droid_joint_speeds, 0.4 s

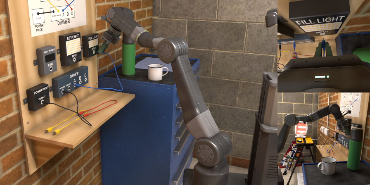R joints 34 38 25 12 84 -19, 628 -405 252, 56 -13 -82, -22 -97 0, 11. Torso joints 278. Base. Camera 188 1148 589, 15 -93 -33, -99 -16 1

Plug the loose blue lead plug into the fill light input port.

[0.00, 0.04, -0.06, 0.03, 0.02, -0.05, 1.00, 0.000, 0.000, 0.000, 0.000]
